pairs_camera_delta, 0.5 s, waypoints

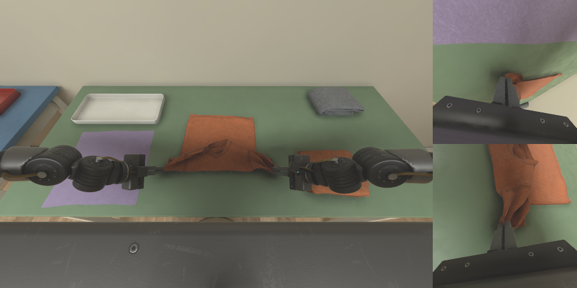R 223 101 591, -50 10 86, 1 -99 12, 2. L -221 99 593, 50 10 86, 1 -99 12, 3. Base. Head 0 57. Camera 587, 0 -54 -84

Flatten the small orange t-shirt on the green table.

R: position x=+0 y=+0 z=+0 grip=+20 | L: position x=+0 y=+1 z=-1 rotation rx=+0.1 ry=+0.0 rz=+0.0 grip=+23 | base forward=+0 left=+0 turn_left=+0.0 | head pan=-0.1 tilt=+0.0
